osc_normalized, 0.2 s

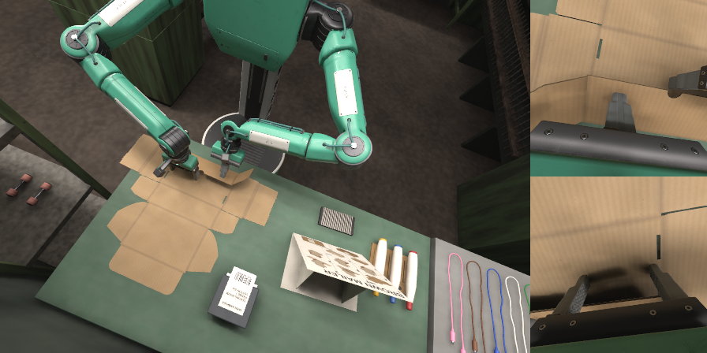R 549 -60 15, 1 0 -100, 1 -100 0, 90. L 503 80 38, 42 0 -91, 1 -100 1, 0. Base. Camera 866 256 864, -46 -3 -89, -35 92 15

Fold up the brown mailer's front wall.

[0.000, 0.000, 0.000, 0.000, 0.000, 0.000, -0.64, -0.031, -0.004, 0.044, -0.002, -0.004, 0.006, 0.27, 0.000, 0.000, 0.000]
